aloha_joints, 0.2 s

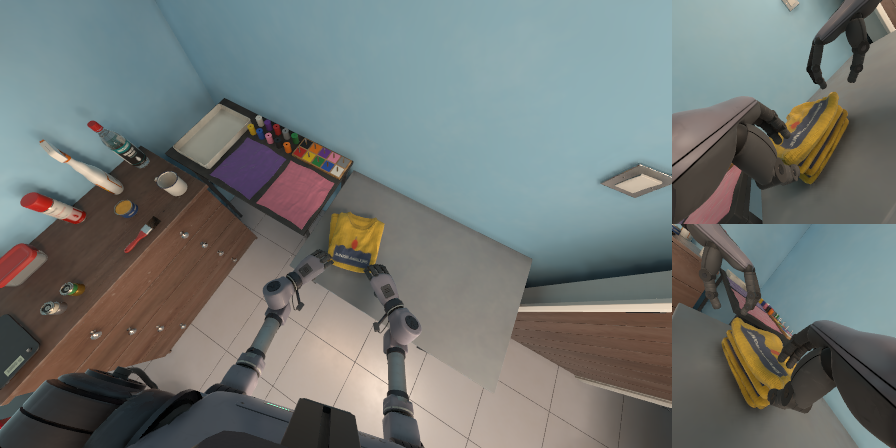R joints -19 -4 73 -80 33 53, 365 -84 115, 43 27 -86, 66 56 50, 41, tips 15 19 124, 23 75 125, 5 75 125, -13 75 122, -34 76 110. L joints -20 -3 73 -77 32 52, 364 99 114, 44 -25 -86, -67 55 -50, 41, tips 15 -19 124, 23 -75 125, 5 -75 125, -13 -76 122, -34 -76 109. Torso joints 683. Base. Camera 214 14 991, 35 9 -93, 25 -97 0
[-0.347, -0.053, 1.274, -1.348, 0.561, 0.901, 0.42, 0.015, -0.019, 0.124, 0.023, -0.075, 0.125, 0.005, -0.075, 0.125, -0.013, -0.076, 0.122, -0.034, -0.076, 0.109, -0.337, -0.068, 1.267, -1.389, 0.581, 0.923, 0.43, 0.015, 0.019, 0.124, 0.023, 0.075, 0.125, 0.005, 0.075, 0.125, -0.013, 0.075, 0.122, -0.034, 0.076, 0.110, 0.683, 0.000, 0.000, 0.000]

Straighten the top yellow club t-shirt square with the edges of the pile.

[-0.359, -0.023, 1.337, -1.459, 0.553, 1.066, 0.43, 0.015, -0.019, 0.124, 0.023, -0.075, 0.125, 0.005, -0.075, 0.125, -0.013, -0.076, 0.122, -0.034, -0.076, 0.109, -0.348, -0.037, 1.327, -1.488, 0.576, 1.078, 0.44, 0.015, 0.018, 0.124, 0.023, 0.076, 0.125, 0.005, 0.075, 0.125, -0.013, 0.075, 0.122, -0.034, 0.076, 0.110, 0.683, 0.000, 0.000, 0.000]
